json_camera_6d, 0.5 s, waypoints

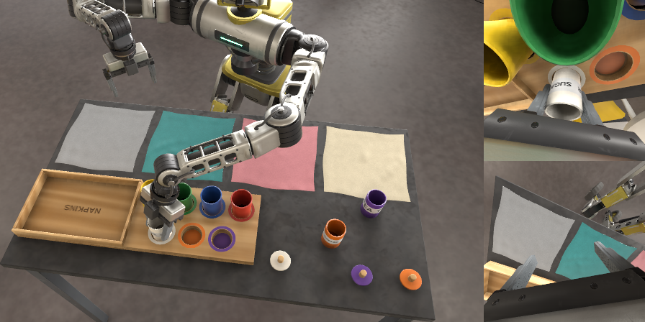R -319 -226 1163, 0 57 82, 87 -40 28, 110. L -221 177 1026, -25 75 61, 74 56 -38, 50. Base. Camera 1003, 0 -57 -82
{"right": {"position": [-0.319, -0.226, 1.163], "rotation": [-0.490, -0.717, 0.495, 0.872, -0.402, 0.279], "gripper": 0.110}, "left": {"position": [-0.221, 0.177, 1.026], "rotation": [0.624, -0.360, 0.693, 0.740, 0.557, -0.377], "gripper": 0.050}, "base": [0.000, 0.000, 0.000]}

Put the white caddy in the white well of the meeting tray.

{"right": {"position": [-0.319, -0.226, 1.163], "rotation": [-0.490, -0.717, 0.496, 0.872, -0.403, 0.280], "gripper": 0.110}, "left": {"position": [-0.220, 0.182, 1.034], "rotation": [0.624, -0.360, 0.693, 0.740, 0.557, -0.377], "gripper": 0.041}, "base": [0.000, 0.000, 0.000]}
